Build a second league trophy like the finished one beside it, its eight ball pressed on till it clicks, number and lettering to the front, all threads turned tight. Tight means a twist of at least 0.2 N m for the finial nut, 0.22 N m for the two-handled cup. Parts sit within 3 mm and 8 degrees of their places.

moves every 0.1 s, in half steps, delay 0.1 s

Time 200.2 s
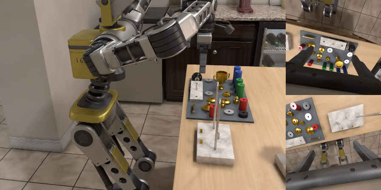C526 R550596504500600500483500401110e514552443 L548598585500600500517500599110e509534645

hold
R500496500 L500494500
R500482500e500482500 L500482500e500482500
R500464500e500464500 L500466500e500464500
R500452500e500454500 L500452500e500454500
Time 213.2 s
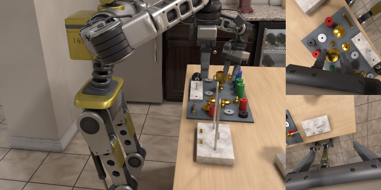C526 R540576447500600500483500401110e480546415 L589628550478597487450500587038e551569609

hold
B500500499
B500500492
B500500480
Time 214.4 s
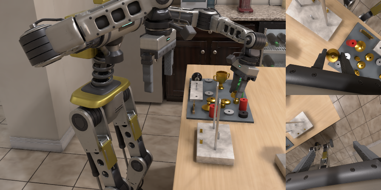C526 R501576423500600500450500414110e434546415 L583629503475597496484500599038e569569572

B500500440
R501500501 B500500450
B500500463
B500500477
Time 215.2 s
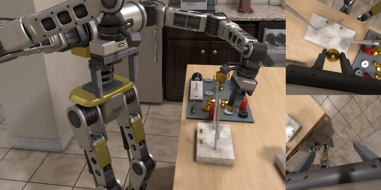C526 R481576418500600500436500423110e413546421 L575629483475597500501500600038e572569553

hold
L487532488500490500500
L472562477500480500500
L468576473500476500500
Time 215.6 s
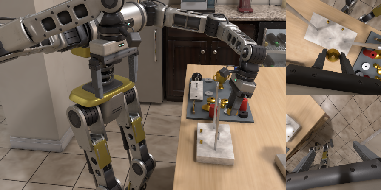C526 R481576418500600500436500423110e413546421 L572635480475597498494500600038e571572551

L471568476499478499500
L481542485500486500500
L494514495500494500500
L501500499
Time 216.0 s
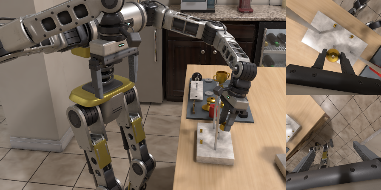C526 R481576418500600500436500423110e413546421 L568644477475597495483500599038e569577549

hold
L497500500
L489502500
L480504498
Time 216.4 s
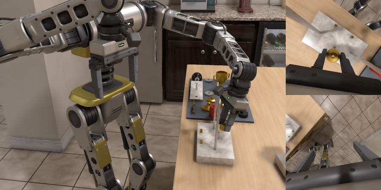C526 R481576418500600500436500423110e413546421 L567645477475597495483500598038e570577549

L479504497
L481506497
L487508499
L492510500
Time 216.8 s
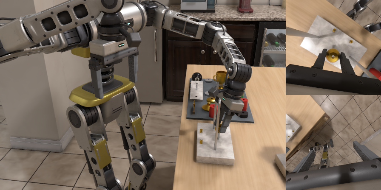C526 R481576418500600500436500423110e413546421 L563646476475597495483500599038e569578549

L497512500
L497512500
L500514500
L500516500
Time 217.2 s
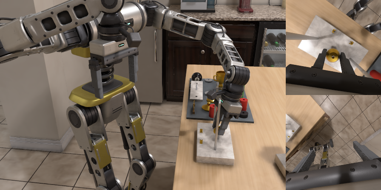C526 R481576418500600500436500423110e413546421 L562648476475597495483500599038e569579549

L500512500
hold
hold
L500522500
L500536500
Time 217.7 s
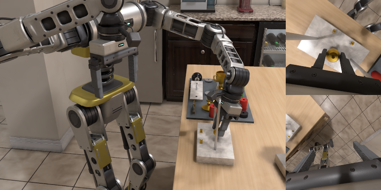C526 R481576418500600500436500423110e413546421 L562649476475597495483501599038e568580549

L500542500
L500540500
L500538500
L501534501
